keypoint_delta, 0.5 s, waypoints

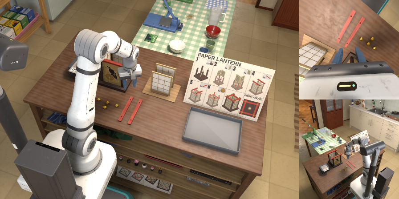R -33 1114 1031, 0 100 0, -95 0 -30, 40. Base. Camera 1282, 5 76 64, 100 -6 0

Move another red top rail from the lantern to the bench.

R438409586474500533524499467 B500500500
